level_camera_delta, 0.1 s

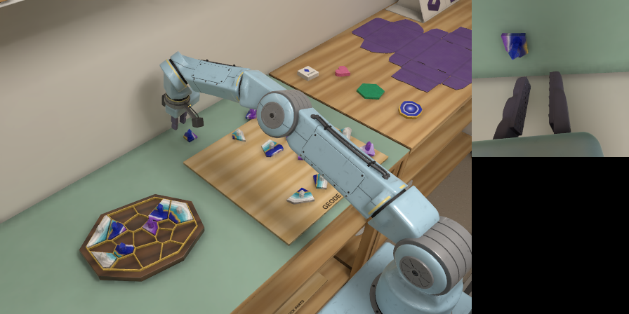R -176 801 999, -14 98 11, -58 1 -82, 24. Base. Camera 884, 0 68 73, 100 0 0

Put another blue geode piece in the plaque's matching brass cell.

R500500500 B500467500
